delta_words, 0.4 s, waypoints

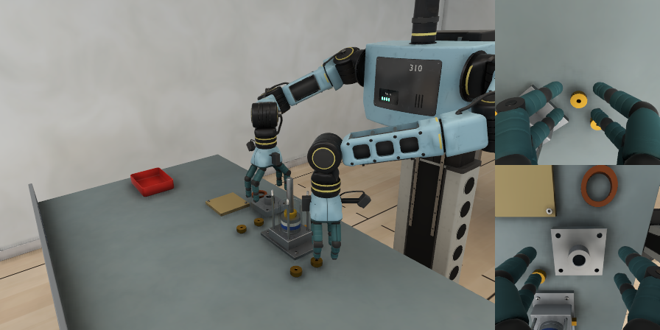R 31 464 966, 0 100 0, 84 0 55, 94, tips 19 -55 131, 19 55 131, -19 55 131, -19 -54 131. L 142 480 694, 0 100 0, -10 0 -100, 34, tips 18 25 131, 19 -25 131, -19 -25 131, -19 25 131. Base. Camera 530, -2 37 93, 100 6 0

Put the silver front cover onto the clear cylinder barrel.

R right 2 down 46 open 1t500500500i500500501m500500500r500500500 L down 7 ccw 8t500500500i500500500m500501500r500500500 B500500500
